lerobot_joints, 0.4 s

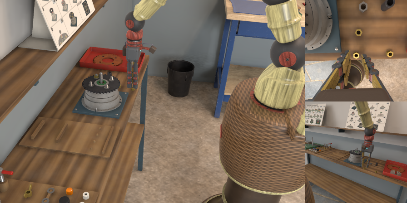R joints 18 25 34 83 2 39 -20, 581 -150 42, -1 0 -100, 0 -100 0, 30. Torso joints 246. Base. Camera 373 1166 800, 7 -84 -54, -99 -12 6
{"j1.pos": 18.0, "j2.pos": 25.4, "j3.pos": 34.3, "j4.pos": 82.6, "j5.pos": 2.2, "j6.pos": 39.2, "j7.pos": -19.5, "grip.pos": 23, "t1.pos": 246.2, "forward.pos": 0.0, "left.pos": 0.0, "turn_left.pos": 0.0}

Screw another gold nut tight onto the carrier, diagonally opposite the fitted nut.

{"j1.pos": 17.9, "j2.pos": 26.8, "j3.pos": 35.1, "j4.pos": 82.2, "j5.pos": 2.4, "j6.pos": 37.3, "j7.pos": -19.1, "grip.pos": 23, "t1.pos": 246.2, "forward.pos": 0.0, "left.pos": 0.0, "turn_left.pos": 0.0}
